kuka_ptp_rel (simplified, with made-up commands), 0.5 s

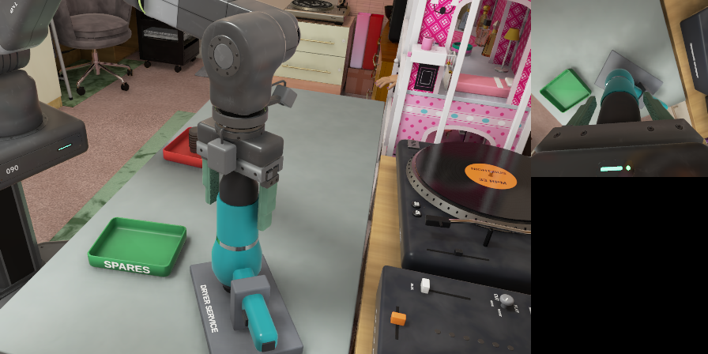R joints -1 59 38 -1 81 94, 773 -66 968, 0 0 -100, 100 -4 0, 85. Torso joints 456. Camera 1101 -505 1356, -46 72 -52, 82 57 5

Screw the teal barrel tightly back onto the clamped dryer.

PTP_REL {A1 -0.03, A2 -1.47, A3 -2.37, A4 0.00, A5 3.84, A6 -0.03}
